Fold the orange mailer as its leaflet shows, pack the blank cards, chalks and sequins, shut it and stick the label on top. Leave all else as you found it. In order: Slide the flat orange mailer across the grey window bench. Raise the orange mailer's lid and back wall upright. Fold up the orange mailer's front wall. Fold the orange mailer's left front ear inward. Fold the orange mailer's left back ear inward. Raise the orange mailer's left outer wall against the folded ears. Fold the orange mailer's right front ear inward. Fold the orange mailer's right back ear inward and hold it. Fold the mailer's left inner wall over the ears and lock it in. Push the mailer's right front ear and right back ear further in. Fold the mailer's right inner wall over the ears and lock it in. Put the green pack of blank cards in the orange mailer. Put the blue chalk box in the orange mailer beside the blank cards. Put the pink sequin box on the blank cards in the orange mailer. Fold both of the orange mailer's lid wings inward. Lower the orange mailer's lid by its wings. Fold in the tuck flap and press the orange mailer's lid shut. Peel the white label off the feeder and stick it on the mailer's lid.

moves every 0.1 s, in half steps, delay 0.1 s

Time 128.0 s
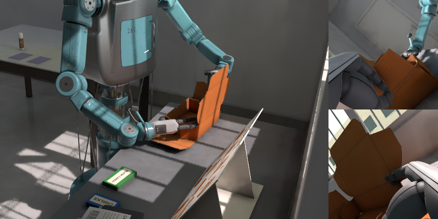C525 R523675603549514586586481453096t516479619i521612622m504614621e423645602 L557671658480574435534567566002t516465622i516440622m507456573e541633758

L484508457506512506500i499491501m500500501
L485512463511512505500i500495500
Rm495497500 L486514468522508499500e529486471
Rt499500500 L488518474530504493500
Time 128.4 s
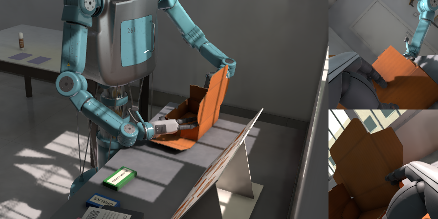C525 R523675603549514586586481453096t517481619i521612622m504616621e423645602 L553672650471576442538565566022t515480625i515428625m507456574e545633750

Rt498500500 L489514479533500487500i499495501
Rt498500500m495494502 L490510485533498485500
L495506490521498489500i499491502
Rm496494502
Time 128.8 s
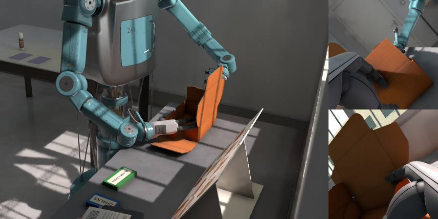C525 R523675602549514586586481453096t515480619i521612621m503615620e423645602 L552674648478589460543546578021t515480625i516431625m507456574e551627748

L498506496503500499500i499490501
Li499490501
Li498489501
Rm496494502 L498500503496496502500
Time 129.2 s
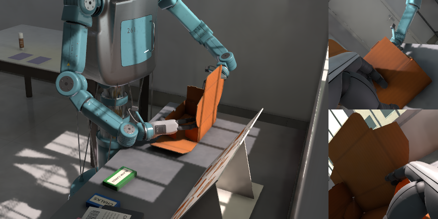C525 R523675602550514586586481453096t515480619i521612621m503615621e423645602 L552674648479590461543544579021t515480625i516430625m507456574e551627748

L499490518487488506500i498488501
Rm497495501 L498476522476486509500i499490500
L499468518470488507500
L499468502473492507500i501504499
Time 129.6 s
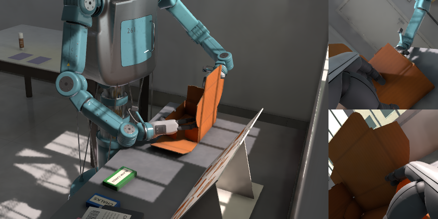C525 R523675602549514586586481453096t515480619i521612621m504612621e423645602 L552670651478582447535557574027t515480625i514418626m507456574e546629756

L494474487478496505500i501508499
Rt501500500 L490484475485500505500
Rm497498501 L490496470492502502500i500504500
L489506468499504502500e508506472
